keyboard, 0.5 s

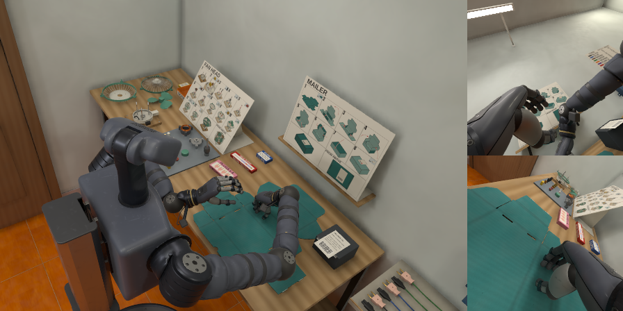R 225 1194 1013, 1 100 -1, -58 1 81, 25, tips 15 27 124, 21 66 125, 4 68 125, -12 71 122, -28 73 109. L 103 998 918, 94 31 13, -31 95 -4, 47, tips 15 -16 124, 21 -78 125, 4 -77 125, -12 -78 122, -28 -80 109. Base. Camera 1211, 6 66 75, 100 -9 0

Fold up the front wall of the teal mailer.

R> z5 L> a53 f86 s45 k2 j15
